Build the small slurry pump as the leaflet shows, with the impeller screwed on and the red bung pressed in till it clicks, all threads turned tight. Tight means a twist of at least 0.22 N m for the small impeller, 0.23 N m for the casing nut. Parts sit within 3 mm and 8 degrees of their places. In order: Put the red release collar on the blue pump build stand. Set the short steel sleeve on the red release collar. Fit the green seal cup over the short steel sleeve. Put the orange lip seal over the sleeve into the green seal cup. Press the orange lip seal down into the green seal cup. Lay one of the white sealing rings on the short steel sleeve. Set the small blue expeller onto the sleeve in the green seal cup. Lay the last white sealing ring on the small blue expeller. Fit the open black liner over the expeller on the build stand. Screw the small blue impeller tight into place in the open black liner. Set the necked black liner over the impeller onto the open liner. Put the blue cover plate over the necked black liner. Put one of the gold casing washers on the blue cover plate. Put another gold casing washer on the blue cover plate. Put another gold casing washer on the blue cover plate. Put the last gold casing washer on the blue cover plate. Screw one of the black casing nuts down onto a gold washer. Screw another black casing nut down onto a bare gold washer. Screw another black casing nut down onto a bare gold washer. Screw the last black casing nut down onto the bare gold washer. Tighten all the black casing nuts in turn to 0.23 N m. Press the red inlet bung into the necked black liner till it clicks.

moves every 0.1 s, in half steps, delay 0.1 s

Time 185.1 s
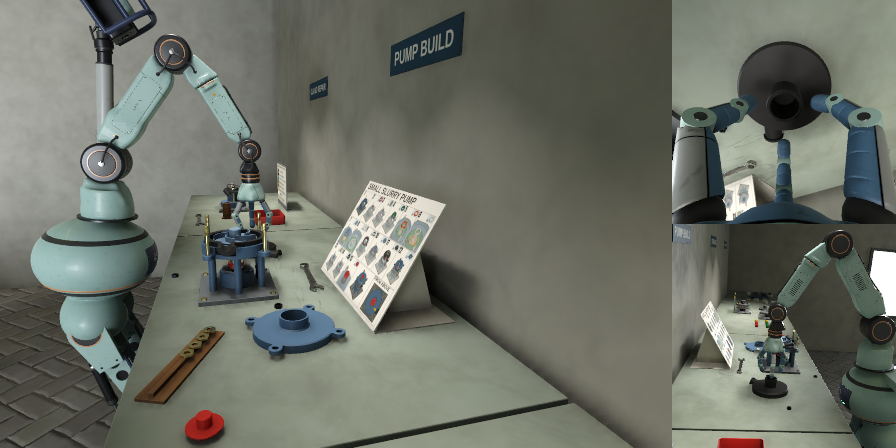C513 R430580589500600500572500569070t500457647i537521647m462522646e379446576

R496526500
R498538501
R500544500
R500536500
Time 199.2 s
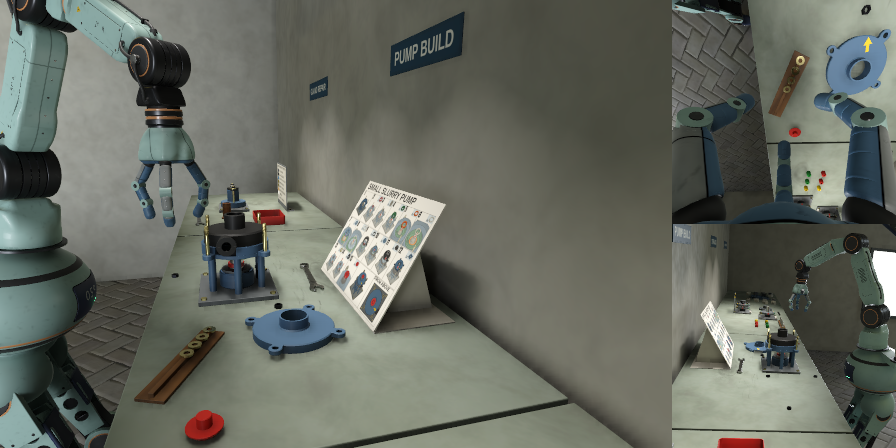C513 R427537429500600500597500475076t500454646i540523647m460523647e358439470

hold
hold
R510506502500502500500t500498501i501501500m498501500
R520516506500508500500
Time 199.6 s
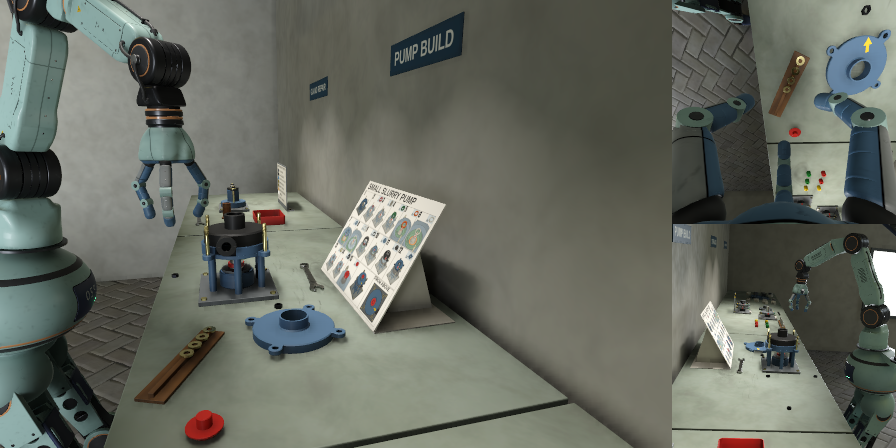C513 R427537430500600500597500475076t500454646i540523647m460523646e358439470

R536528512500520500500
R551536516500534500500t500499500i501500500
R567546520500546500500
R577556524502554499500
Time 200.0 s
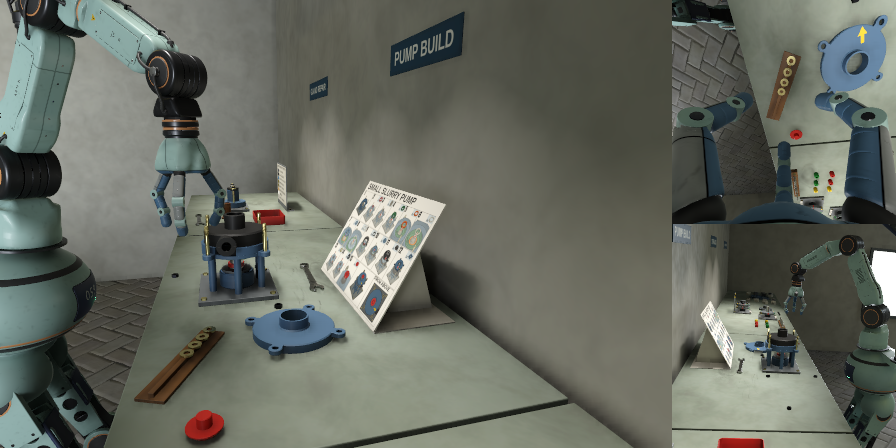C513 R436544432500600499590500456080t500452647i541524647m458524646e368444468

R581558526502556499500
R583558526500558500500
R583560526499558498500
R583560526501558497500
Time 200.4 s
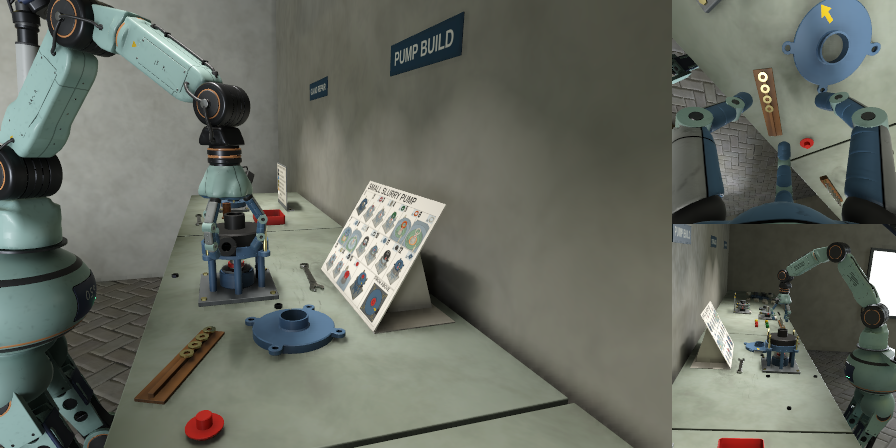C513 R454557438499600500564501423080t500452647i541524647m458524646e384456466

R580562525501558497500
R575564523501558497500
R570566523499556498500
R561564518499550498500
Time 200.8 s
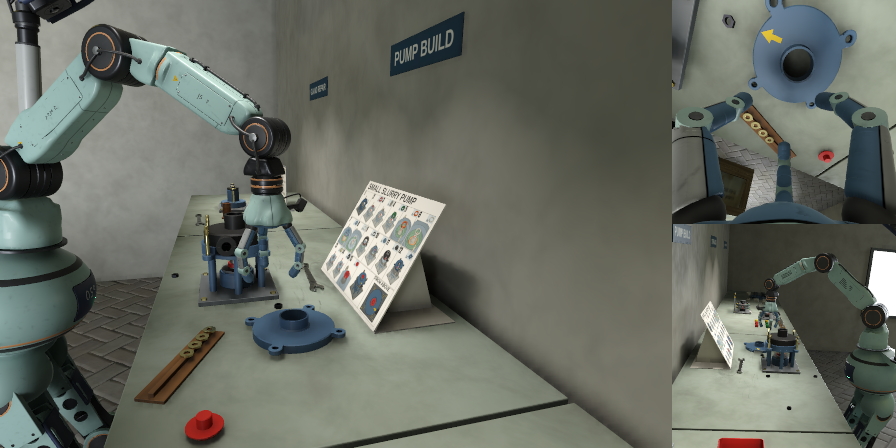C513 R471571443499600500525500403080t500452647i541524647m458524646e397472466

R543558511501536497500
R523546507502522499500
R510530502
R503520501499502498500
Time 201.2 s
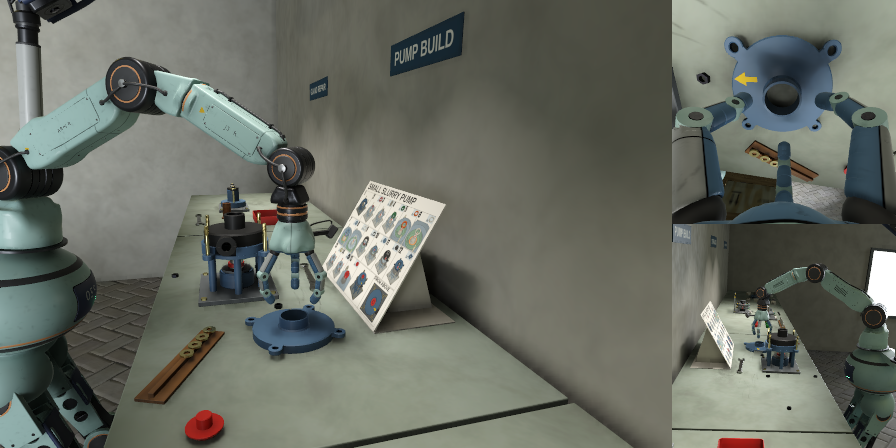C513 R479582445499600500501500400080t500452647i541524647m458524646e404482466

R500510500
hold
hold
hold
